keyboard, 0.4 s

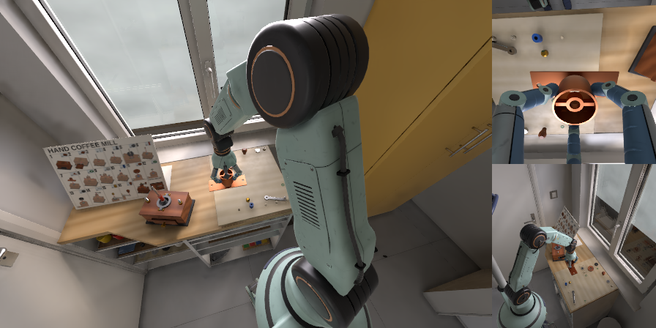R -82 562 414, 1 100 0, -95 1 31, 52, tips 0 -33 146, 30 18 146, -30 17 146. Base. Camera 733, 0 76 65, 100 0 0

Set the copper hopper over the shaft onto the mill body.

> a65 r58 s21 e4 x15
